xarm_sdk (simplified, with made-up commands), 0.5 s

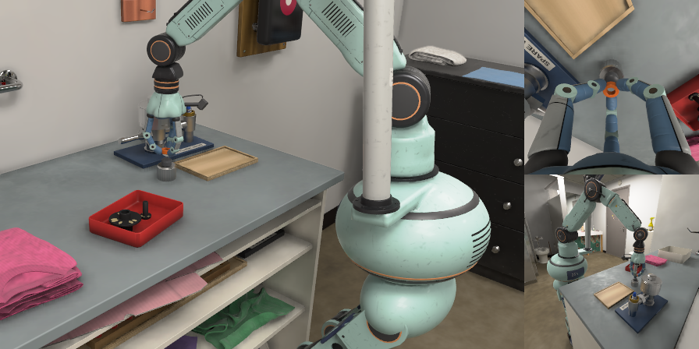R 481 208 80, 0 0 -100, -40 92 1, 18, tips 0 -17 146, 14 8 146, -15 8 145. Base. Camera -522 1157 607, 55 -74 -39, -79 -61 7
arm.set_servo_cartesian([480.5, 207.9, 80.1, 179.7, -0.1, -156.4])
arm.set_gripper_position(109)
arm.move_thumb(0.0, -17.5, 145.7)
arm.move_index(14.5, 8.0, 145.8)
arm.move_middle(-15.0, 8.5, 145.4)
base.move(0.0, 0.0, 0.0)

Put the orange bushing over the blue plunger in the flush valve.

arm.set_servo_cartesian([511.7, 159.7, 163.5, 179.6, -0.1, -156.4])
arm.set_gripper_position(20)
arm.move_thumb(0.0, -10.1, 142.6)
arm.move_index(5.5, 3.0, 141.0)
arm.move_middle(-5.6, 3.5, 140.4)
base.move(-0.1, 0.0, 0.0)
